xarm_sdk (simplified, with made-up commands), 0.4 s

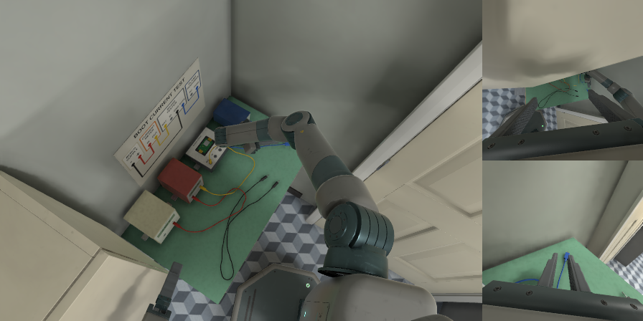R 262 -717 65, -75 -42 -51, -49 87 1, 26. L 452 -47 480, 7 -65 -76, -21 -75 62, 128. Base. Camera 301 -71 1311, 6 -38 -92, -98 -22 3
right.set_servo_cartesian([262.0, -716.6, 65.3, 178.4, -59.6, -149.2])
right.set_gripper_position(171)
left.set_servo_cartesian([452.3, -46.7, 479.7, 140.8, -10.8, -7.2])
left.set_gripper_position(850)
base.move(0.0, 0.0, 0.0)

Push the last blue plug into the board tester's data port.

right.set_servo_cartesian([253.9, -713.1, 53.6, 179.8, -59.8, -161.7])
left.set_servo_cartesian([452.1, -46.8, 479.6, 140.7, -10.8, -7.2])
base.move(0.1, 0.0, 0.0)
